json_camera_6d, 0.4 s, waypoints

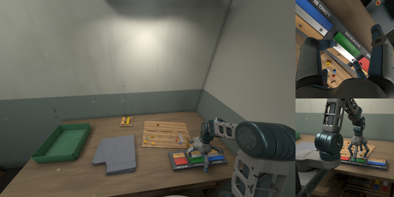R 349 394 694, 0 85 52, -99 5 -9, 80, tips 0 -49 157, 99 0 156, 0 50 157, -98 0 156. Base. Camera 773, 0 -85 -52
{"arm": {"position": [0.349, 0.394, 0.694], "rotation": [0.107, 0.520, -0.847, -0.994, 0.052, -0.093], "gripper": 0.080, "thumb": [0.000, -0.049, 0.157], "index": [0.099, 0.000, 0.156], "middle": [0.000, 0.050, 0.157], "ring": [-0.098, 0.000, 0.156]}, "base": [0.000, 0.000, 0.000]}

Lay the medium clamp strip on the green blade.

{"arm": {"position": [0.351, 0.399, 0.698], "rotation": [0.114, 0.506, -0.855, -0.994, 0.054, -0.100], "gripper": 0.066, "thumb": [0.000, -0.033, 0.154], "index": [0.098, 0.000, 0.156], "middle": [0.000, 0.026, 0.151], "ring": [-0.097, 0.000, 0.156]}, "base": [0.000, 0.000, 0.000]}
